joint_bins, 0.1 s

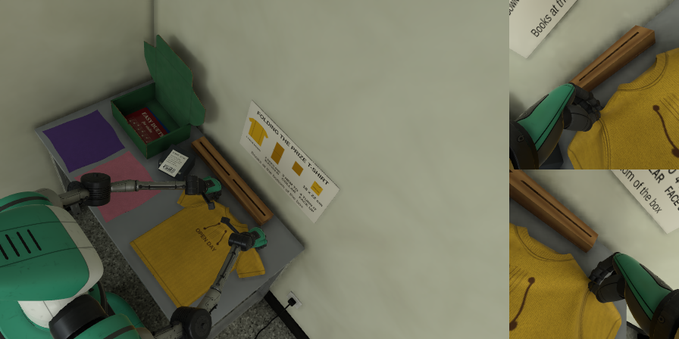R joints 54 12 -50 50 23 -51 34, 674 -122 37, 3 0 -100, 100 1 3, 0, tips 16 45 122, 21 58 125, 5 57 124, -12 54 122, -27 56 109. L joints 57 16 -59 53 28 -51 40, 669 127 37, 3 1 -100, -100 -1 -3, 0, tips 18 -47 122, 27 -56 125, 4 -54 125, -12 -51 122, -27 -52 109. Torso joints 323. Base. Camera 45 -426 1534, 48 31 -82, 74 -64 19

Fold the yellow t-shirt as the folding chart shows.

127 132 129 138 127 123 130 0 128 128 128 128 128 128 128 128 128 128 128 128 128 128 128 128 132 129 138 126 123 130 1 128 128 128 128 128 128 128 128 128 128 128 128 128 128 128 128 128 128 128
